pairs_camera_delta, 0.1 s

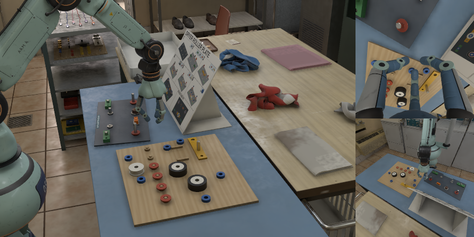R -82 -4 1572, 4 88 48, 99 -11 12, 27, tips 0 -22 146, 19 11 146, -19 11 146. Base. Camera 1685, -4 -88 -47

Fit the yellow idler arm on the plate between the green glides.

position x=+44 y=+10 z=-22 rotation rx=-0.1 ry=-1.3 rz=-0.7 grip=-5 thumb thumb_x=+0 thumb_y=+1 thumb_z=+0 index index_x=-3 index_y=-2 index_z=-1 middle middle_x=+3 middle_y=-2 middle_z=-1 | base forward=+0 left=+0 turn_left=+0.0
